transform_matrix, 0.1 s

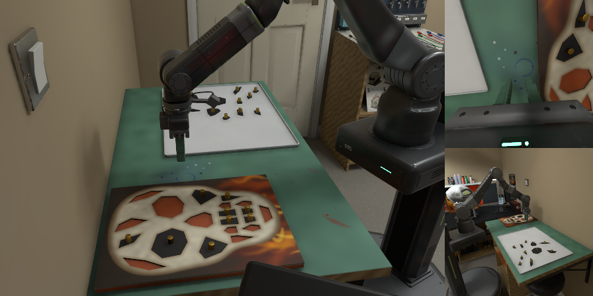R 609 -225 69, 1 1 -100, 38 93 1, 26. Base. Camera 911 547 571, -41 -75 -51, -88 48 0
matrix: -0.927 0.376 0.007 0.609 0.376 0.927 0.006 -0.225 -0.004 0.008 -1.000 0.069; gripper: 0.026
base: 0.000 0.000 0.000

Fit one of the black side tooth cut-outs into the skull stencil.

matrix: -0.894 0.448 0.002 0.558 0.448 0.894 -0.001 -0.270 -0.002 0.000 -1.000 0.069
